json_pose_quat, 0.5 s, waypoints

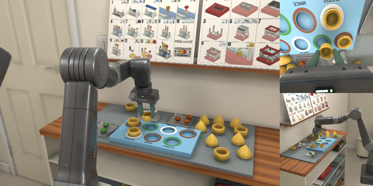R 661 -76 914, 20 -4 -98, 21 98 0, 43. Base. Camera -307 -278 1385, 91 22 -35, 22 -98 -4
{"arm": {"position": [0.661, -0.076, 0.914], "rotation": [0.104, 0.106, 0.989, -0.009], "gripper": 0.043}, "base": [0.000, 0.000, 0.000]}

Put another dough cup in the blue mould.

{"arm": {"position": [0.653, -0.090, 0.897], "rotation": [0.102, 0.102, 0.990, -0.009], "gripper": 0.041}}
